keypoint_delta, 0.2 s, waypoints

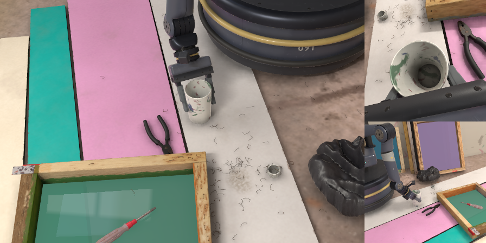R -27 1050 967, 19 77 -61, -95 0 -30, 67. Camera 1116, -5 76 65, 100 7 0

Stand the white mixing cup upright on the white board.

R500500500521500507479500493
